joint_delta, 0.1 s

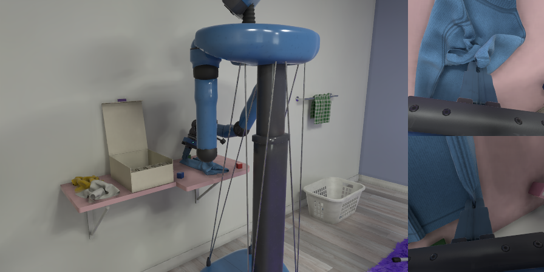R joints -19 21 75 26 -87 19, 545 43 39, 0 47 -88, 0 88 47, 3. L joints -42 -9 122 -6 -106 54, 330 25 72, 15 1 -99, -23 97 -3, 3. Torso joints 704. Base. Camera -958 1027 556, 78 -59 -21, -61 -79 -1

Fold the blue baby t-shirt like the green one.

R516493494531514478501 L510514470523498517501 B500500500
